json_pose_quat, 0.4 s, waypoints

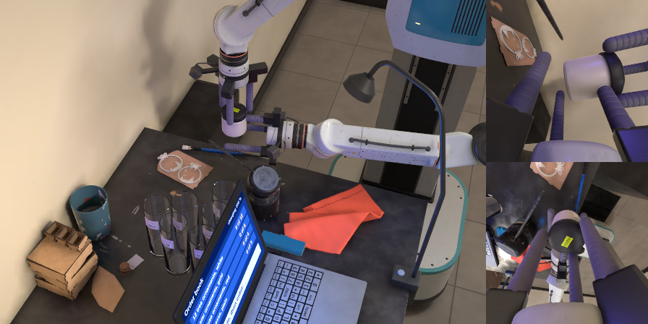R 446 -421 935, 0 0 -100, -40 -91 0, 60. L 447 -430 870, 21 -98 0, 0 0 100, 71. Camera 1542 -18 1964, -66 -23 -72, -34 94 1
{"right": {"position": [0.446, -0.421, 0.935], "rotation": [0.000, -0.978, 0.206, 0.002], "gripper": 0.060}, "left": {"position": [0.447, -0.430, 0.870], "rotation": [0.702, 0.705, 0.075, 0.074], "gripper": 0.071}}

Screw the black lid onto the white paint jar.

{"right": {"position": [0.445, -0.422, 0.934], "rotation": [0.000, -0.972, 0.235, 0.001], "gripper": 0.045}, "left": {"position": [0.447, -0.430, 0.871], "rotation": [0.699, 0.703, 0.093, 0.092], "gripper": 0.106}}
